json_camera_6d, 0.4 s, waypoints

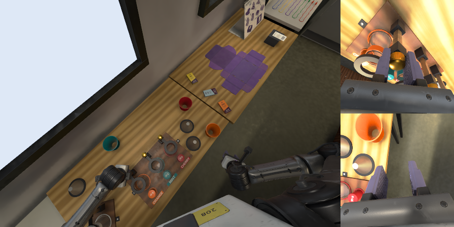R 316 228 698, 23 -16 96, 91 39 -15, 40. L -240 328 710, 1 37 93, 7 -93 37, 26. Base. Head -20 69. Camera 962, 0 -36 -93
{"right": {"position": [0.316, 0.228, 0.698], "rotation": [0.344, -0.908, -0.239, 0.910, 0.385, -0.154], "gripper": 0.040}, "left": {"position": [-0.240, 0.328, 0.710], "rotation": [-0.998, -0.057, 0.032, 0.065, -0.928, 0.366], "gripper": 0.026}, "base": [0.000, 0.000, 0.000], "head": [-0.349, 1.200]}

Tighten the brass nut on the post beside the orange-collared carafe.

{"right": {"position": [0.316, 0.228, 0.698], "rotation": [0.344, -0.908, -0.239, 0.910, 0.385, -0.154], "gripper": 0.040}, "left": {"position": [-0.240, 0.328, 0.710], "rotation": [-0.848, -0.492, 0.200, 0.530, -0.789, 0.311], "gripper": 0.000}, "base": [0.000, 0.000, 0.000], "head": [-0.348, 1.200]}
